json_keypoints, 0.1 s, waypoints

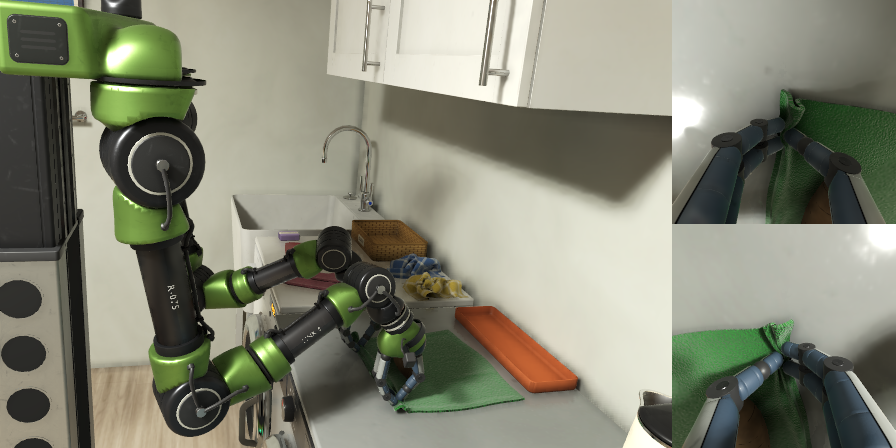R 509 -139 869, 0 0 -100, -100 9 0, 0, tips 0 -10 146, 12 6 147, -12 5 147. L 497 69 869, 0 -1 -100, 99 11 0, 0, tips 0 9 145, 12 -8 147, -12 -7 147. Base. Camera 116 -1015 1466, 27 92 -27, 96 -26 7
{"right": {"points": [509.0, -138.6, 989.3, 519.4, -139.4, 869.3, 499.5, -137.6, 869.3], "thumb": [0.0, -9.9, 145.6], "index": [11.5, 5.8, 146.9], "middle": [-11.5, 5.3, 146.9]}, "left": {"points": [496.9, 69.9, 988.9, 507.4, 70.4, 869.0, 487.5, 68.1, 868.9], "thumb": [0.0, 9.0, 145.3], "index": [11.5, -7.7, 146.6], "middle": [-11.5, -6.5, 146.8]}, "base": [0.0, 0.0, 0.000]}

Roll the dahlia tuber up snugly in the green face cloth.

{"right": {"points": [495.1, -138.4, 989.5, 505.0, -140.2, 869.5, 485.1, -138.2, 869.5], "thumb": [0.0, 7.1, 137.2], "index": [11.5, -8.3, 140.3], "middle": [-11.5, -7.8, 140.6]}, "left": {"points": [482.7, 70.6, 989.1, 492.3, 70.6, 869.1, 472.4, 68.4, 869.2], "thumb": [0.0, -6.9, 137.5], "index": [11.5, 5.0, 140.9], "middle": [-11.5, 6.9, 141.1]}, "base": [-0.1, 0.2, 0.000]}
